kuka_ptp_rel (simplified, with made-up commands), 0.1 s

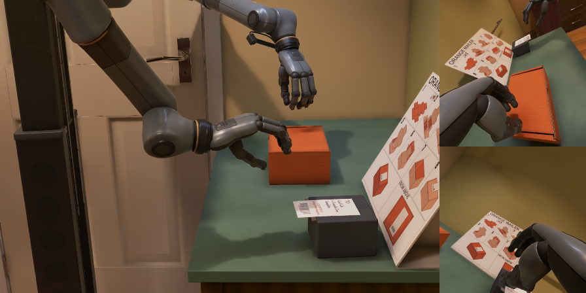R joints -16 81 -52 117 93 53 -27, 392 -354 165, 68 17 -72, 73 1 69, 39, tips 17 19 124, 26 74 125, 6 75 125, -15 75 121. L joints 38 50 -65 103 67 -43 -13, 503 73 159, -7 2 -100, -38 92 4, 24, tips 18 -30 122, 26 -69 124, 6 -72 124, -15 -72 121. Torso joints 860. Base. Camera 243 -1476 544, 4 95 -31, 100 -6 -4

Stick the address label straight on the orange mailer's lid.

R: PTP_REL {A1 -0.63, A2 -0.01, A3 0.68, A4 -1.01, A5 2.71, A6 0.76, A7 -1.97}
L: PTP_REL {A1 1.13, A2 -0.16, A3 1.36, A4 -3.08, A5 7.87, A6 -2.78, A7 -11.13}
L: GRIP(33.0)
L: SET_thumb({thumb_x -0.5, thumb_y -0.1, thumb_z 1.1})
